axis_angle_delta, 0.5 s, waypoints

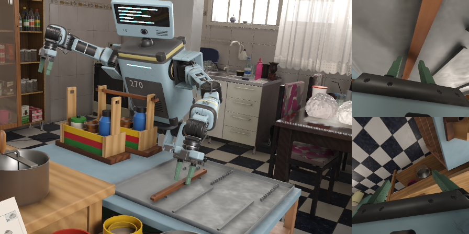R 493 -375 1110, 23 -8 -97, 34 94 1, 110. L 608 602 814, 34 0 -94, 1 100 0, 44. Base. Camera 1800 1313 1397, -82 -52 -23, -55 83 7

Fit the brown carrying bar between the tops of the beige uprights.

right position: 0.0 0.0 0.0
left position: 0.4 0.0 -1.2; rotation: 0.85 -0.52 -0.07 0.2
base: 0.0 0.0 0.0
